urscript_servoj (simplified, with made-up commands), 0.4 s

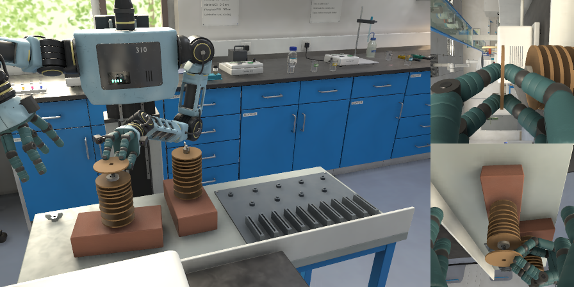R joints 119 55 -116 91 -57 73 38, 522 -232 224, 7 37 -93, -99 17 0, 112, tips 19 -66 131, 19 66 131, -19 66 131, -19 -66 131. L joints 1 -7 -44 110 -48 -33 38, 516 -87 195, 94 -34 0, 0 0 -100, 0, tips 18 7 130, 19 -7 131, -19 -7 131, -19 7 131. Torso joints 679. Base. Camera 1255 -88 534, -87 28 -39, 31 95 0
right: servoj([2.0694, 0.9668, -2.0324, 1.5850, -0.9980, 1.2752, 0.6665])
right: rq_move(0)
right: set_thumb([0.019, -0.066, 0.131])
right: set_index([0.019, 0.066, 0.131])
right: set_middle([-0.019, 0.066, 0.131])
right: set_ring([-0.019, -0.066, 0.131])
left: servoj([0.0105, -0.1268, -0.7593, 1.9163, -0.8428, -0.5675, 0.6639])
left: rq_move(255)
left: set_thumb([0.018, 0.007, 0.130])
left: set_index([0.019, -0.007, 0.131])
left: set_middle([-0.019, -0.007, 0.131])
left: set_ring([-0.019, 0.007, 0.131])
set_torso([0.679])
set_base([0.000, 0.000, 0.0000])

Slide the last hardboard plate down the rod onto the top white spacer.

left: servoj([-0.0046, -0.1272, -0.7508, 1.8961, -0.8716, -0.5372, 0.6913])
left: set_thumb([0.018, -0.007, 0.123])
left: set_index([0.019, 0.016, 0.117])
left: set_middle([-0.019, 0.015, 0.117])
left: set_ring([-0.019, -0.016, 0.117])
set_base([0.000, 0.000, 0.0001])
